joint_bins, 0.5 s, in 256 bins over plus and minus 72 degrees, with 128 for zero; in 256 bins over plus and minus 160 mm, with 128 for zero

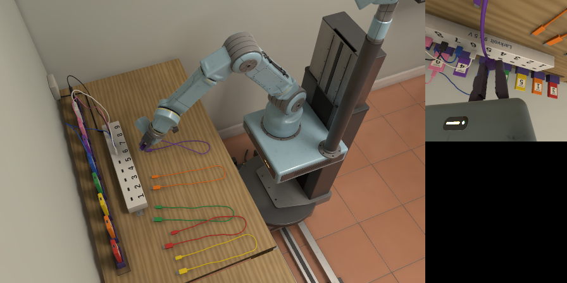R joints -15 31 -20 112 26 12 -57, 622 -15 107, 50 -9 -86, -38 87 -31, 15. Torso joints 456. Base. Camera 727 872 1303, -23 -55 -80, -93 38 0

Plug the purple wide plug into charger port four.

135 125 139 136 95 94 94 0 128 128 128 128
